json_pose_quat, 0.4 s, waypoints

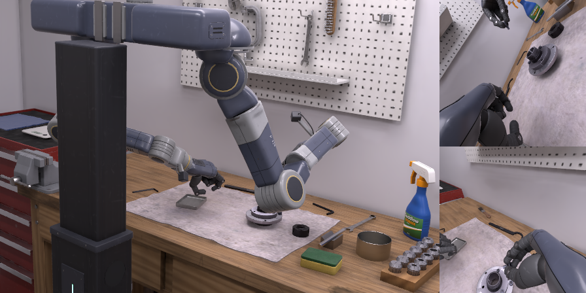R 499 -149 179, -20 55 -81, 92 39 3, 0, tips 15 37 124, 24 52 125, 6 53 125, -10 41 59, -22 40 53. L 422 75 71, 40 12 -91, -78 56 -27, 8, tips 17 -31 106, 18 -64 107, 7 -44 74, -10 -40 66, -21 -39 59. Base. Camera -932 -956 677, 78 57 -26, 60 -80 4
{"right": {"position": [0.499, -0.149, 0.179], "rotation": [0.248, -0.522, -0.795, -0.182], "gripper": 0.000, "thumb": [0.015, 0.037, 0.124], "index": [0.024, 0.052, 0.125], "middle": [0.006, 0.053, 0.125], "ring": [-0.010, 0.041, 0.059], "little": [-0.022, 0.040, 0.053]}, "left": {"position": [0.422, 0.075, 0.071], "rotation": [0.209, -0.465, 0.859, -0.046], "gripper": 0.008, "thumb": [0.017, -0.031, 0.106], "index": [0.018, -0.064, 0.107], "middle": [0.007, -0.044, 0.074], "ring": [-0.010, -0.040, 0.066], "little": [-0.021, -0.039, 0.059]}, "base": [0.000, 0.000, 0.000]}

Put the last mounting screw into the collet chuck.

{"right": {"position": [0.478, -0.124, 0.156], "rotation": [0.135, -0.392, -0.904, -0.108], "thumb": [0.015, 0.043, 0.123], "index": [0.023, 0.049, 0.124], "middle": [0.006, 0.050, 0.124], "ring": [-0.011, 0.042, 0.059], "little": [-0.021, 0.041, 0.054]}}
